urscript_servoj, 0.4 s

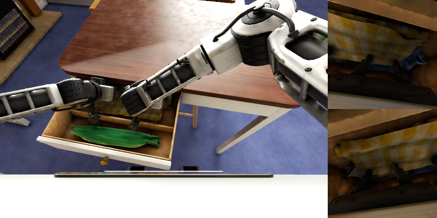R joints 80 -8 -125 90 45 -77 -52, 417 50 699, 58 -10 -81, 17 98 0, 60. L joints 41 57 -78 114 -160 54 64, 446 214 699, 58 -10 -81, 18 98 0, 60. Torso joints 336. Base. Head 0 62. Camera 104 0 1190, 47 0 -88, 0 -100 0
servoj([1.3947, -0.1340, -2.1757, 1.5679, 0.7777, -1.3358, -0.9121]) # right
rq_move(117) # right
servoj([0.7169, 0.9938, -1.3561, 1.9827, -2.7877, 0.9368, 1.1164]) # left
rq_move(117) # left
set_torso([0.336])
set_base([0.000, 0.000, 0.0000])
set_head([0.0002, 1.0813])

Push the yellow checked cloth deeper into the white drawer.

servoj([1.4166, -0.1272, -2.1465, 1.6149, 0.8090, -1.3670, -0.9049]) # right
servoj([0.7240, 1.0245, -1.3454, 2.0413, -2.7534, 0.9780, 1.1214]) # left
set_base([0.000, 0.000, 0.0002])
set_head([0.0002, 1.0796])
